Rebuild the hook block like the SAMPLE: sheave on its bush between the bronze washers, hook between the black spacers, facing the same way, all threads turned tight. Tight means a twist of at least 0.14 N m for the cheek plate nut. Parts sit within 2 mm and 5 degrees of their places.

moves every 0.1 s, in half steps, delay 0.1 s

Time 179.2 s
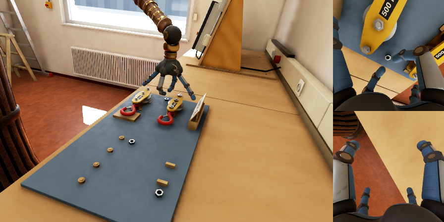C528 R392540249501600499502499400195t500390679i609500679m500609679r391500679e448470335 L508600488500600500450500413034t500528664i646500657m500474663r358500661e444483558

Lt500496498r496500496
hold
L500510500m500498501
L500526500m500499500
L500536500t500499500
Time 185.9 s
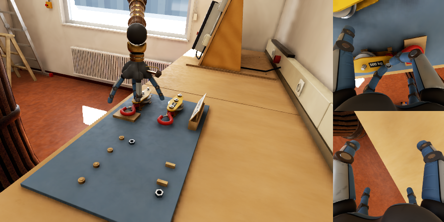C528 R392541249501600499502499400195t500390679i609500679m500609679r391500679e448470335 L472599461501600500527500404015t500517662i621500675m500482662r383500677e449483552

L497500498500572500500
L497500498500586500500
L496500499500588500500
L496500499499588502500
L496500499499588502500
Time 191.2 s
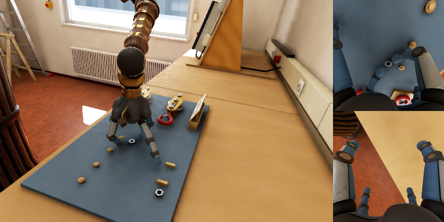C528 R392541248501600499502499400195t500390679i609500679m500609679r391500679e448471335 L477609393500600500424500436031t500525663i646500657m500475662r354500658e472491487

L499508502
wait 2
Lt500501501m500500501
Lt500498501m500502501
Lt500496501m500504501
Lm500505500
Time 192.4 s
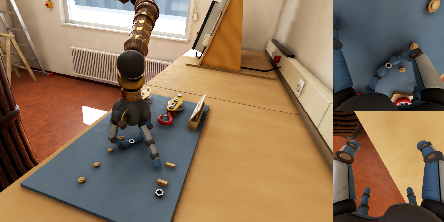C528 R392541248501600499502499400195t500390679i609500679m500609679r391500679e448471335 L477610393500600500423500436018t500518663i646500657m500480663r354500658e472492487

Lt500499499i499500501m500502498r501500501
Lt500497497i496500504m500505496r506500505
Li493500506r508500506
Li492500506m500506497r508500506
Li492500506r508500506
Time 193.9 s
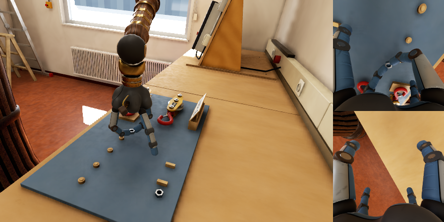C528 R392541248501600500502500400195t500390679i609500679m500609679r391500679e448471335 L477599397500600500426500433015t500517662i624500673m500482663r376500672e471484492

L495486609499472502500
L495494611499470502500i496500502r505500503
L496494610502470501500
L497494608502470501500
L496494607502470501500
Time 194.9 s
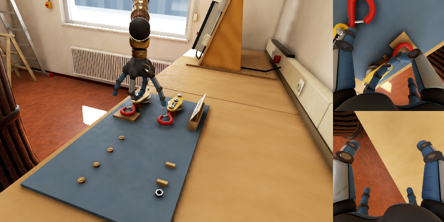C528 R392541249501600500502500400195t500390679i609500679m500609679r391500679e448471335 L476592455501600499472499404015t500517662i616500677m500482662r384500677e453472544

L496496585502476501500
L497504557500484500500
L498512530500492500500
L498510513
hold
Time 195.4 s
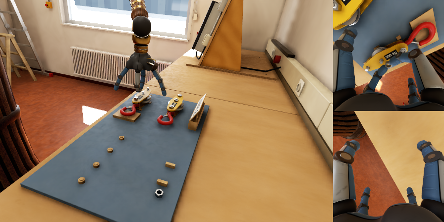C528 R392540249501600499502499400195t500390679i609500679m500609679r391500679e448471335 L475593474500600499491499400015t500517662i616500677m500482662r384500677e441469559

hold
hold
L505500511503500500500
L514504522
L514508522
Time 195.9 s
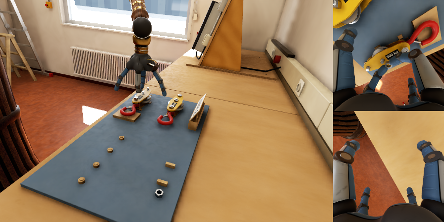C528 R392541249501600499502499400195t500390679i609500679m500609679r391500679e448471335 L476594476500600500491500400015t500517662i616500677m500482662r384500677e441469559

L509510516500498500500
L504510508
L500508500
L497508498
L497508500
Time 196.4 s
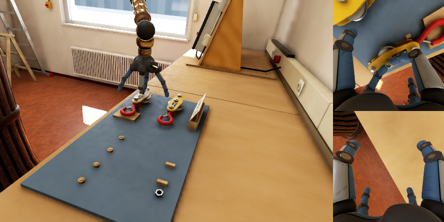C528 R392540249501600499502499400195t500390679i609500679m500609679r391500679e448471335 L478597479500600500492500400015t500517662i616500677m500482662r384500677e441471560

L497504500m499505497
hold
hold
hold
L497500500
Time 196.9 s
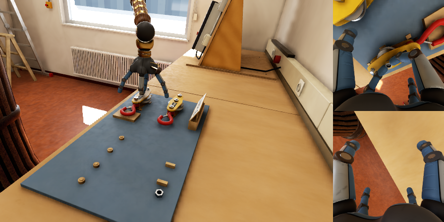C528 R392540249501600499502499400195t500390679i609500679m500609679r391500679e448471335 L478598479500600500492500400015t500517662i616500677m499482662r384500677e441472560

L497502500
L498504499
L498504499500508500500
L497502500500540500500
L497500500500574500500
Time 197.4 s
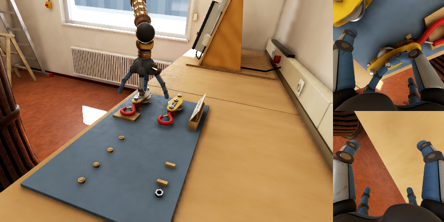C528 R392540249501600499502499400195t500390679i609500679m500609679r391500679e448471335 L478599479500600500490500401015t500516662i616500677m499482662r384500677e441473559

L496500499500590500500
L496500499500592500500
L496500499500592500500
L497500500500592500500
L497498500500592500500
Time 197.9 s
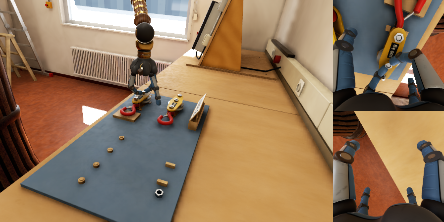C528 R392541249501600499502499400195t500390679i609500679m500609679r391500679e448471335 L478599479501600500421501439014t500516662i616500677m499482662r384500677e443469557

L496498499500592500500
L496500502500580500500
L496500502500544500500
L497500500500514500500
hold
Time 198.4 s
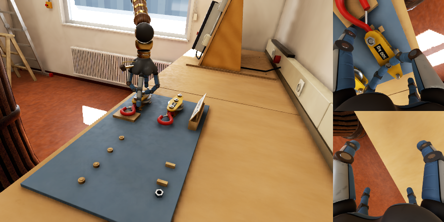C528 R392541249501600499502499400195t500390679i609500679m500609679r391500679e448471335 L478599479501600500400501508015t500516662i616500677m499482662r384500677e443466556

hold
Lt500498499m501503498
Lt500499500m500501500
Lt500501500m500499500
Lt500502500m500499500
Lt500503500m500498500
Lt500503500m500498500
Lt500506500i509500496m500493500r491500496
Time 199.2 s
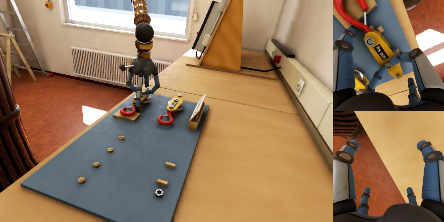C528 R392541249501600499502499400195t500390679i609500679m500609679r391500679e448471335 L478599479501600500400501508018t500518662i616500677m499480662r384500677e443466556

Lt500506500i517500491m501495500r483500491
Li521500487r481500489
Lt500502501i519500487r484500490
Li513500490r487500490
Li510500492r489500491
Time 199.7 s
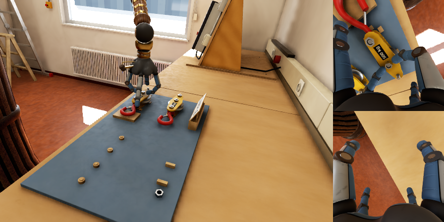C528 R392541249501600499502499400195t500390679i609500679m500609679r391500679e448471335 L478599479501600500400501508031t500525662i635500666m499475662r366500667e443466556

L497494500
L497480500
L500470493r498500498
L503470468i501500499
L508476440500502500500
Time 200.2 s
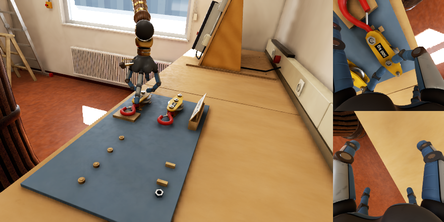C528 R392540249501600499502499400195t500390679i609500679m500609679r391500679e448471335 L478596478501600500400501508031t500525663i645500658m500475662r355500658e443463555

L515490415502504501500
L517502399
L517504392500504500500
L517504392
L515504395498504499500
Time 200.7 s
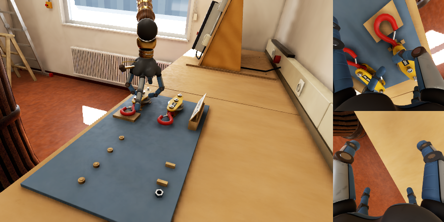C528 R392541249501600499502499400195t500390679i609500679m500609679r391500679e448471335 L482594455500600500401500511031t500525663i646500658m500475662r354500658e455466539

L515504395498504499500
L517504395498504499500
L517506395500504500500
L515506395
L516504397500504497500
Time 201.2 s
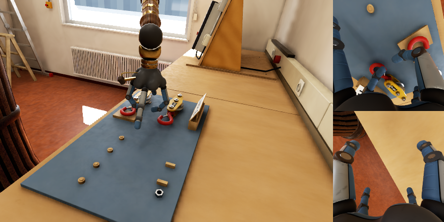C528 R392541249501600499502499400195t500390679i609500679m500609679r391500679e448471335 L487595425499600500401499515031t500525663i646500658m500475662r354500658e467474514

L516504397
L516504397498504499500
L516504397498504499500
L517504395498504499500
L516504397498504499500
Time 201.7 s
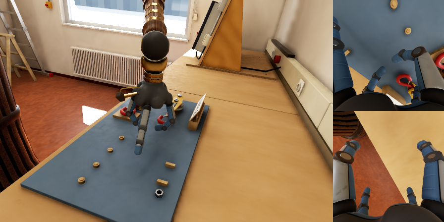C528 R392541248501600499502499400195t500390679i609500679m500609679r391500679e448471335 L492597396499600501402499518031t500525663i646500658m500475662r354500658e472481487

L518504398500504497500
L518504398498504496500
L516504397497504498500
L516504397498504499500
L517504399
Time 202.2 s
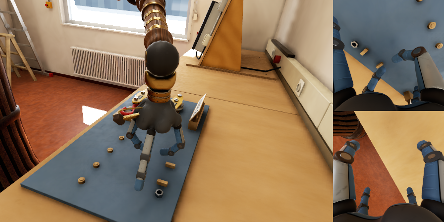C528 R392541248501600499502499400195t500390679i609500679m500609679r391500679e448471335 L498599366499600501402499521031t500525663i646500658m500475662r354500658e469490459

L515502408498502496500
L512502423498504496500
L509500445
L506500467
L504498488
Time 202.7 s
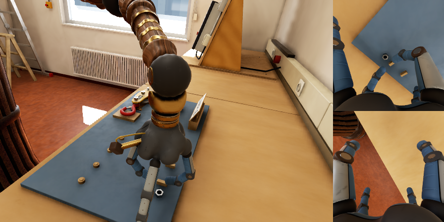C528 R392541248501600499502499400195t500390679i609500679m500609679r391500679e448471336 L502600342499600501403499524031t500525663i646500658m500475662r354500658e459498433

hold
hold
hold
hold
hold
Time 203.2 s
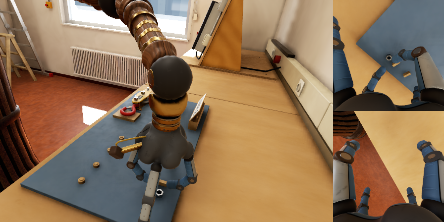C528 R392541249501600499502499400195t500390679i609500679m500609679r391500679e448471336 L502600340500600500403500524031t500525663i646500658m500475662r354500658e457499430

hold
L498496506
hold
hold
hold
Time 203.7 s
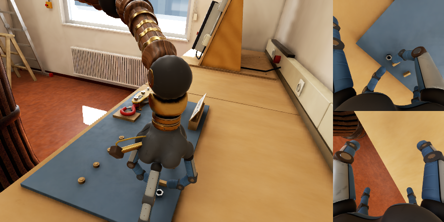C528 R392541248501600499502499400195t500390679i609500679m500609679r391500679e448471336 L502600340500600500403500524031t500525663i646500658m500475662r354500658e458499431

L496512502500508500500
L494526501500514500500
L493536503500512500500
L495536504500510500500
L496530502
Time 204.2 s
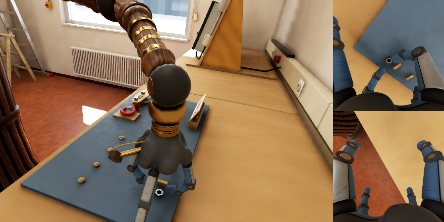C528 R392541248501600499502499400195t500390679i609500679m500609679r391500679e448471336 L502606340500600500405500531031t500525663i646500658m500475662r354500658e456503429

L496518502
L495508504
hold
hold
Lt500501500m501499500
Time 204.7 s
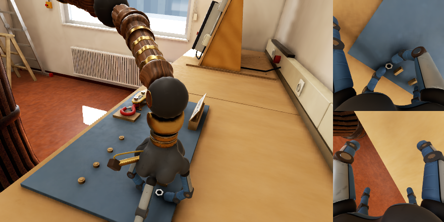C528 R392541248501600499502499400195t500390679i609500679m500609679r391500679e448471336 L502611340500600500406500534031t500525663i646500658m500475662r354500658e455506428

Lt500498500m500502500
Lt500495500m500504500
Lm500504501
Lt500496500m500504500
L498500503t500496500m500504500
Lt500496500m500505500
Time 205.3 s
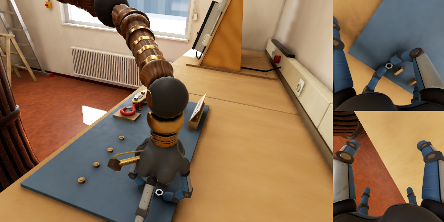C528 R392541248501600499502499400195t500390679i609500679m500609679r391500679e448471336 L502611340500600500406500533022t500520662i646500658m500478663r354500658e455506428

Lt500496500
Lt500496500m500504500
Lt500500499m500502499
Lt500498498i495500504m500505497r505500504
Lt500498497i492500506m500506495r508500506
Lt500496498i492500506m500506497r508500506
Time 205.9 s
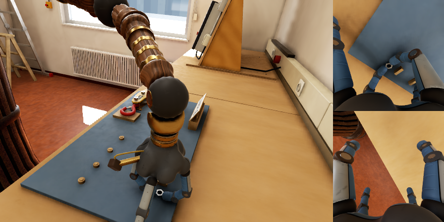C528 R392541248501600499502499400195t500390679i609500679m500609679r391500679e448471336 L502611340500600500406500533016t500517662i645500658m500481662r355500658e455506428

Li492500506m500505497r508500506
Lt500497499i492500506r508500506
Li492500505r508500505
L498496503i492500505r508500505
L496488502i492500505r508500505
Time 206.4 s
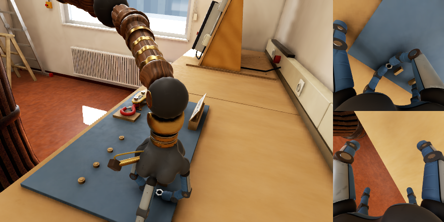C528 R392541248501600499502499400195t500390679i609500679m500609679r391500679e448471336 L502611340500600501406500533015t500516662i633500668m500482662r364500665e455506427

L496476502t500497498i492500505r508500505
L498456503i492500504r507500505
L496440509497498500500i492500504r507500504
L491438538499488502500i493500504r507500504
L488446572500478500500i495500503r508500504
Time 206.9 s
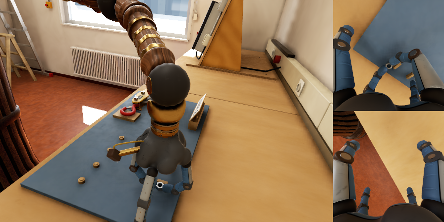C528 R392541248501600500502500400195t500390679i609500679m500609679r391500679e448471336 L502602340500600500406500533015t500516662i621500674m500482662r374500672e458500431

L486466597500472500500
L482484609499466502500r506500503
L480492613500464503500e530466599
L481492611500464503500
L482492609500464503500
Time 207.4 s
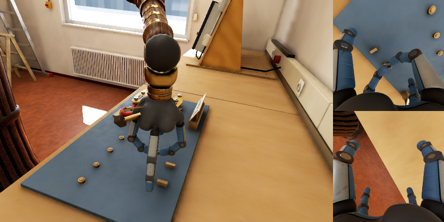C528 R392541249501600500502499400195t500390679i609500679m500609679r391500679e448470336 L498594365501600500400501506015t500516662i616500677m500482662r383500676e469486460

L481494611500466503500
L480492613502466501500
L482492612502464501500
L482494612500464503500
L481494611500464503500
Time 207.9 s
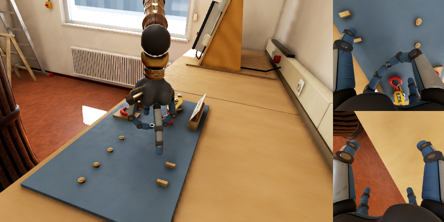C528 R392541248501600500502500400195t500390679i609500679m500609679r391500679e448471335 L493592395501600500404501472015t500516662i616500677m500482662r384500677e471477488

L481492611502464501500
L481492611502466501500
L481492611502466501500
L481492611500466500500
L482492609500466500500
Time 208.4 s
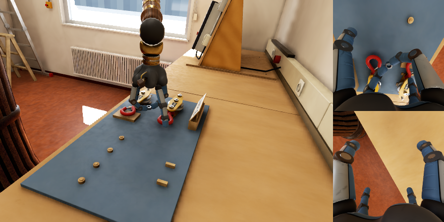C528 R392541248501600500502500400195t500390679i609500679m500609679r391500679e448471335 L488590426501600500419500442015t500516662i616500677m500482662r384500677e466469514

L482492609500464503500
L482494609500464503500
L482494609502466501500
L482492609502466501500
L482492609500466500500
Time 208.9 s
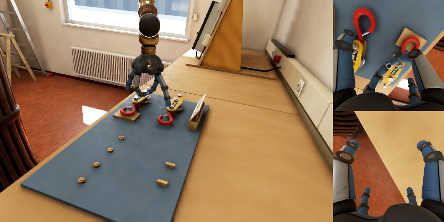C528 R392541249501600499502499400195t500390679i609500679m500609679r391500679e448471335 L484589456500600500443500418015t500516662i616500677m500482662r384500677e454462539

L480492608500466500500
L480494606502466501500t500497497m500504498e437512583
L482504595502468501500e443528575
L485518580500474500500e456518549
L491526548500486500500e482520522
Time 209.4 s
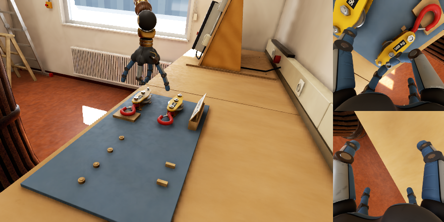C528 R392540249501600499502499400195t500390679i609500679m500609679r391500679e448470335 L479588485500600500472500404015t500516662i616500677m500482662r384500677e436460562

L497528515503494500500e504522505
L499518502e512516494
Le508508496
L497498498
L496498499
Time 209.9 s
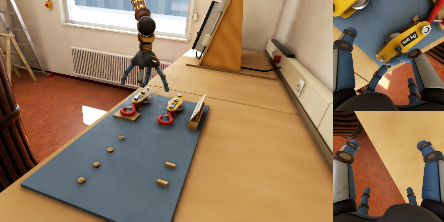C528 R392541249501600499502499400195t500390679i609500679m500609679r391500679e448471335 L479593491500600500479500402015t500516661i616500677m500482662r384500677e434464565

hold
hold
hold
L500500497
hold
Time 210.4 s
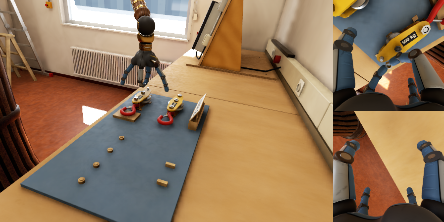C528 R392540249501600499502499400195t500390679i609500679m500609679r391500679e448470335 L478593491500600500479501402015t500516661i616500677m500482662r384500677e434464565

hold
hold
L510500507
L522504513497500500500
L522508513t500498499m500505497
L516510511
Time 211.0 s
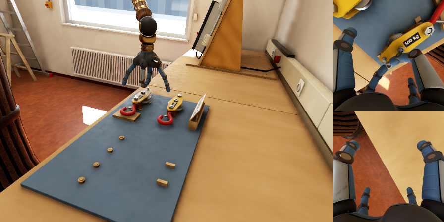C528 R392541249501600499502499400195t500390679i609500679m500609679r391500679e448470335 L481594492500600500479500402015t500516661i616500677m500482662r384500677e434465565

L507510507
L500510503
L498508499
L497506498
L496504499
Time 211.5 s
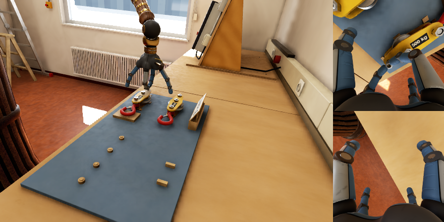C528 R392540249501600499502499400195t500390679i609500679m500609679r391500679e448470335 L484597494500600499479499402015t500516662i616500677m500482662r384500677e435467565

hold
hold
hold
L498500499
L498502499
L497504500
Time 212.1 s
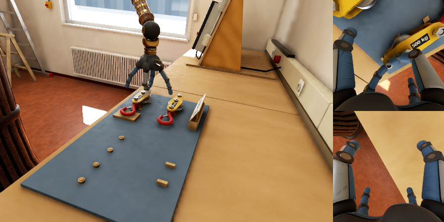C528 R392540249501600499502499400195t500390679i609500679m500609679r391500679e448470335 L484598494500600499479499402015t500516662i616500677m500482662r384500677e435468565

L497504500500504500500
L498500499500526500500
L497498498500546500500
L497500498500554500500
L496500499500556500500
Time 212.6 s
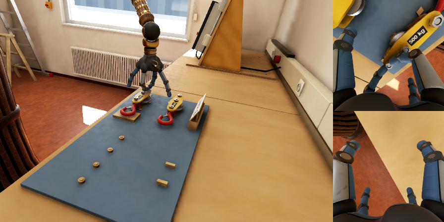C528 R392540249501600499502499400195t500390679i609500679m500609679r391500679e448470335 L484599494500600499457499410015t500516662i616500677m500482662r384500677e435468565

L496498499500556500500
L496500499500556500500
L496500499500556500500
L496498499500556500500
L496500499500556500500
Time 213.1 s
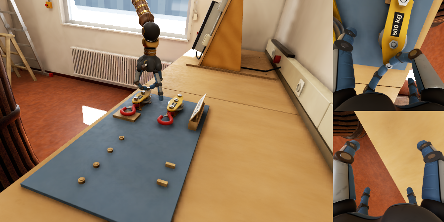C528 R392541249501600499502499400195t500390679i609500679m500609679r391500679e448470335 L483599493500600500416500446015t500516662i616500677m500482662r384500677e436467564

L496500499500556500500
L494498501500556500500
L494500501500552500500
L497500500500532500500
hold
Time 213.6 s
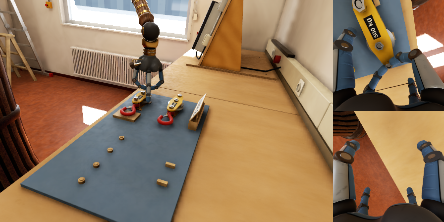C528 R392541249501600499502499400195t500390679i609500679m500609679r391500679e448470335 L483599493500600500400500494015t500516662i616500677m500482662r384500677e436466563

hold
Lt500498499m500504498
Lt500499500m500501499
Lt500501500m500499500
Lt500502500
Lt500502500m500498500
Lt500503500m500497500
Lt500506500i505500497m500494500r494500497
Lt500506500i516500491r482500491
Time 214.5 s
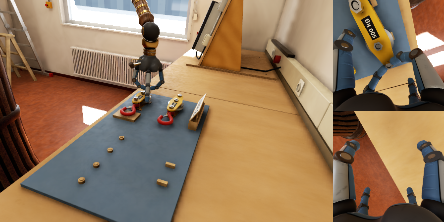C528 R392540249501600499502499400195t500390679i609500679m500609679r391500679e448470335 L483599493500600500400500495019t500519662i616500677m500480662r384500677e436466563

Li517500491r480500489
Lt500502501i517500490r481500488
Lt500501501i514500490r487500490
Li512500491r490500492
L497496500i509500493r493500494
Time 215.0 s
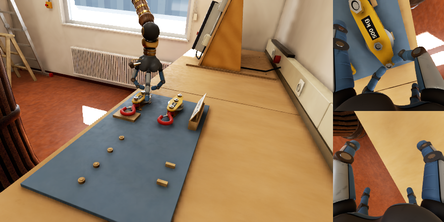C528 R392540249501600499502499400195t500390679i609500679m500609679r391500679e448470335 L483599493500600500400500495031t500525663i636500665m500475662r362500664e436466563

L497488500
L497478500i502500498
L497468500r499500499
L498462499
L497464498i503500497
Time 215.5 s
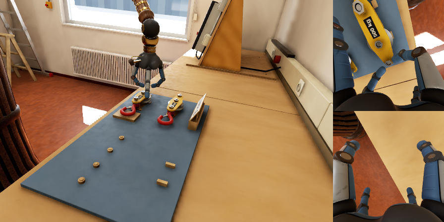C528 R392540249501600499502499400195t500390679i609500679m500609679r391500679e448470335 L483595494500600500400500495031t500525663i644500659m500475662r355500658e435463564

L497474500
L498486499
hold
hold
L497500500
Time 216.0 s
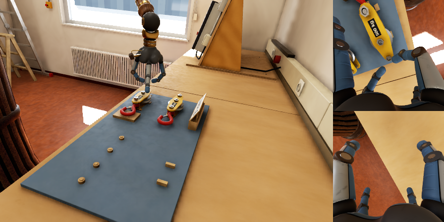C528 R392540249501600499502499400195t500390679i609500679m500609679r391500679e448470335 L483589493500600500400500495031t500525663i643500660m500475662r354500658e434459564

hold
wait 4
Lt500504502i502500498m500496503r501500501
Lt500521513i494500505m500478514r510500508
Lt500552519i483500511m500455519r522500515
Lt500563516i473500516m501433515r531500519
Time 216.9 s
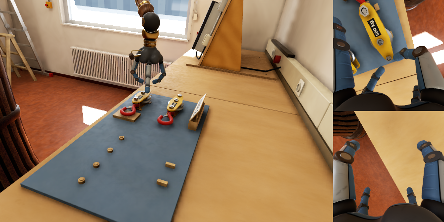C528 R392540249501600499502499400195t500390679i609500679m500609679r391500679e448470335 L483589493500600500400500495054t500537671i639500663m499464671r359500662e433459564

Lt500561503m501439504r527500514
Lt500538496i488500505
Lt500520496i492500502m500478496
Lt500507498
hold
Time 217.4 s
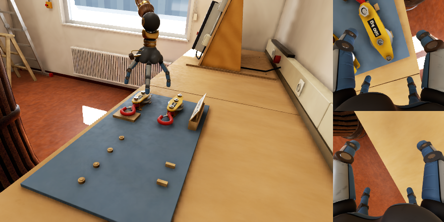C528 R392540249501600499502499400195t500390679i609500679m500609679r391500679e448470335 L483589493500600500400500495195t500609679i612500678m500393679r389500678e433459564

hold
L497498500500494500500t500491500i494500500m500506500r507500500
L497498500500484500500t500487500i488500500m500512500r512500500
L497500500500452500500t500488500i489500500m500512500r513500500
L497500500500420500500t500492500i489500500m500511500r512500500
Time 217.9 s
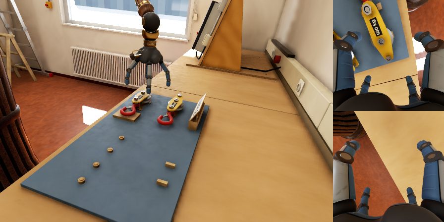C528 R392540249501600499502499400195t500390679i609500679m500609679r391500679e448470335 L483589493499600500401499484181t500600679i601500679m500399679r399500679e433459564

L498498499500408500500t500495500i489500500m500511500r512500500
L498498499501406498500t500496500i489500500m500511500r512500500
L497498500503406500500t500495500i489500500m500511500r512500500
L496498499500406500500t500493500i489500500m500511500r513500500
L498498499500408500500t500492500i489500500m500511500r513500500
